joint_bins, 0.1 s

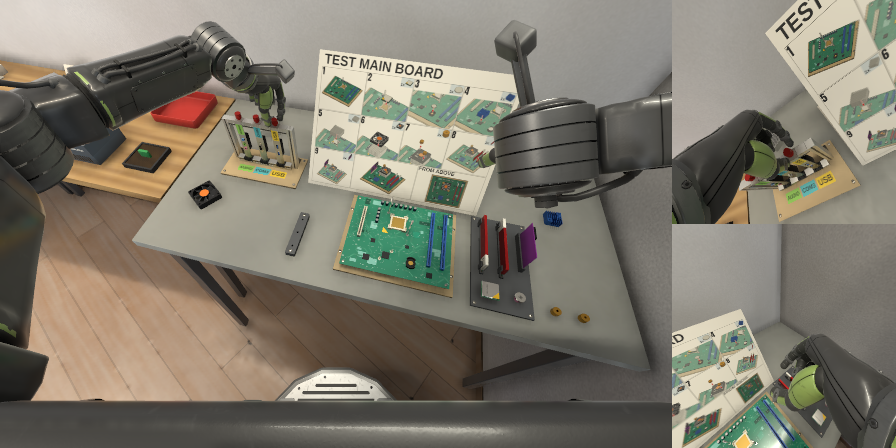R joints 123 48 -116 141 -117 106 -6, 420 -246 273, 56 9 -83, 23 -97 5, 19, tips 15 23 125, 15 70 125, 6 44 74, -10 40 66, -21 39 60. L joints 88 27 -94 65 73 -51 30, 674 144 151, 0 0 -100, -97 25 0, 2, tips 5 -36 124, 25 -61 125, 7 -45 70, -10 -42 61, -22 -41 56. Torso joints 447. Base. Head 0 56. Camera 95 0 584, 56 0 -83, 0 -100 0

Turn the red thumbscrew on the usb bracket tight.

128 128 128 128 128 128 128 50 128 128 128 128 128 128 128 128 128 128 128 128 128 128 128 128 128 128 128 128 128 128 20 130 128 128 126 128 128 128 128 128 128 128 128 128 128 128 128 128 128 128 128 128
